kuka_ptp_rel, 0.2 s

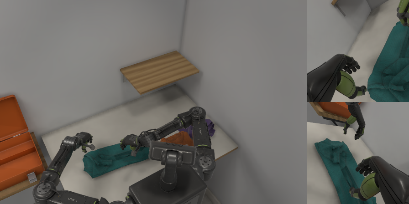R joints 91 37 -97 127 44 -71 75, 437 -41 113, 11 3 -99, 90 41 11, 49, tips 15 15 124, 21 79 125, 4 79 125, -12 79 122, -27 82 109. L joints 89 45 -95 88 89 -40 -1, 587 141 105, 9 -8 -99, -70 70 -12, 50, tips 14 -14 124, 21 -79 125, 4 -79 126, -13 -80 122, -27 -81 109. Torso joints 366. Base. Camera -413 401 1429, 59 -41 -70, -54 -84 5

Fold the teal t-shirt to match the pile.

R: PTP_REL {A1 0.25, A2 -3.07, A3 0.51, A4 -3.39, A5 3.85, A6 4.69, A7 -6.88}
R: GRIP(49.5)
L: PTP_REL {A1 -1.42, A2 -1.03, A3 2.75, A4 -4.63, A5 8.21, A6 -3.77, A7 -13.54}
L: GRIP(50.1)
